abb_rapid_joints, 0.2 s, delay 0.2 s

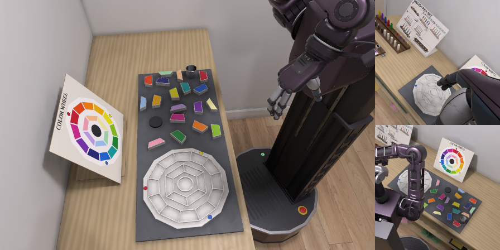R joints 145 0 -94 110 -65 75 -63, 294 147 427, -17 15 -97, 98 -12 -19, 81, tips 13 -11 103, 20 89 104, 5 90 105, -8 34 56, -18 32 51. Torso joints 734. Base. Camera 661 407 893, -23 -54 -81, -91 41 -2
MoveAbsJ [145.1,0.3,-93.9,110.2,-65.3,74.7,-62.8], vmax, fine, tool0;
g_MoveTo 80.6;
Set_thumb [12.6,-10.6,103.2];
Set_index [19.7,89.0,104.3];
Set_middle [5.2,89.6,105.3];
Set_ring [-8.4,33.8,55.9];
Set_little [-18.4,32.4,50.5];
Set_torso [734.2];
Set_base [0.0,0.0,0.0];

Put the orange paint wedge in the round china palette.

MoveAbsJ [134.5,16.2,-103.1,114.7,-40.0,49.7,-36.1], vmax, fine, tool0;
Set_thumb [12.5,-10.3,103.3];
Set_index [19.2,89.0,104.3];
Set_middle [4.8,89.6,105.3];
Set_ring [-8.4,34.2,55.9];
Set_little [-18.3,32.2,50.7];
Set_base [0.1,0.1,0.0];
